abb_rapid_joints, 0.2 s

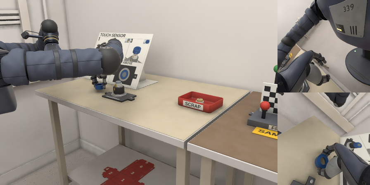R joints 88 16 -87 76 115 -66 -48, 526 60 883, 0 0 -100, -23 97 0, 42, tips 15 17 124, 24 75 125, 6 74 125, -10 40 58, -21 40 52. L joints 79 37 -58 132 107 -78 -9, 295 32 975, 0 -1 -100, 25 97 -1, 39, tips 15 -20 125, 24 -74 126, 6 -74 125, -10 -40 66, -21 -39 60. Torso joints 577. Base. Camera 30 -1017 1209, 53 79 -30, 82 -57 -3
T_ROB_R: MoveAbsJ [88.3,16.0,-87.3,76.0,114.9,-65.6,-48.4], vmax, fine, tool0;
T_ROB_R: g_MoveTo 42.0;
T_ROB_R: Set_thumb [14.9,17.3,124.4];
T_ROB_R: Set_index [24.2,74.7,125.5];
T_ROB_R: Set_middle [5.9,73.9,125.4];
T_ROB_R: Set_ring [-9.5,40.4,58.1];
T_ROB_R: Set_little [-21.2,39.8,52.4];
T_ROB_L: MoveAbsJ [79.3,37.4,-58.0,132.3,107.0,-77.5,-8.9], vmax, fine, tool0;
T_ROB_L: g_MoveTo 38.9;
T_ROB_L: Set_thumb [14.8,-19.7,124.6];
T_ROB_L: Set_index [23.5,-73.6,125.6];
T_ROB_L: Set_middle [6.5,-73.6,125.0];
T_ROB_L: Set_ring [-10.1,-40.4,66.1];
T_ROB_L: Set_little [-21.1,-39.1,59.6];
Set_torso [577.3];
Set_base [0.0,0.0,0.0];

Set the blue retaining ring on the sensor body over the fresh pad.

T_ROB_R: MoveAbsJ [90.3,14.0,-83.6,70.8,118.9,-75.2,-57.1], vmax, fine, tool0;
T_ROB_R: g_MoveTo 26.7;
T_ROB_R: Set_thumb [15.9,35.3,120.4];
T_ROB_R: Set_index [23.1,64.8,124.4];
T_ROB_R: Set_middle [5.6,66.0,123.5];
T_ROB_R: Set_ring [-10.5,41.4,56.1];
T_ROB_R: Set_little [-21.0,40.5,51.7];
T_ROB_L: g_MoveTo 38.8;
T_ROB_L: Set_thumb [14.7,-19.8,124.6];
T_ROB_L: Set_middle [6.4,-74.4,125.6];
T_ROB_L: Set_ring [-10.2,-40.6,65.8];
T_ROB_L: Set_little [-21.6,-39.2,59.7];
